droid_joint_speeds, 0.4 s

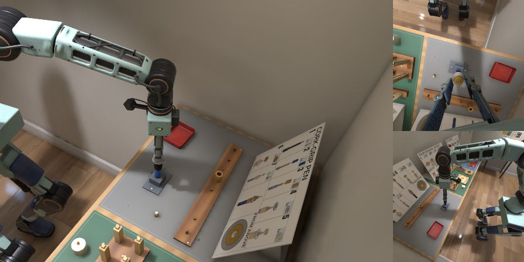R joints -10 38 1 67 -1 75 -7, 616 116 160, 0 1 -100, -33 95 0, 34. Torso joints 263. Base. Camera 828 -483 963, -12 66 -74, 95 29 11

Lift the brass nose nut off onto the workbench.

[-0.24, 0.00, -0.43, 0.01, 0.29, 0.00, 2.02, 0.75, 0.000, 0.000, 0.000, 0.000]
